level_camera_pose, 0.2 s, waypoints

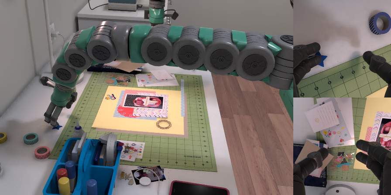R 49 452 1253, -1 100 4, 5 4 -100, 45, tips 0 -31 146, 12 30 146, -12 31 147. L -265 598 944, -25 91 34, 42 -21 88, 68, tips 0 43 143, 12 -42 144, -12 -42 144. Camera 1377, 2 49 87, 100 -4 0
R512613563499600504505504400045t500500500i500500500m500500500 L434650486475591534542479588068t500500500i500500500m500500500

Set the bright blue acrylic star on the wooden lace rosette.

Ri500501500 L434650485477591534542478588070m500497500
